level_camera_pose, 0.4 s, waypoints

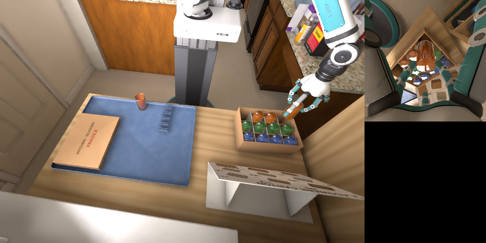R 528 554 480, 0 100 0, -26 0 -97, 158, tips 0 -118 127, 111 -36 129, 20 26 154, -69 95 129, -28 -8 153. Base. Camera 1552, 1 83 56, 100 -2 0
R632639370500600500474500403158t500500500i500500500m500500500r500500500l500500500 B500500500

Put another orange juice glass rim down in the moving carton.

R630644370500600500474500403158m496497498r500500499l505503498
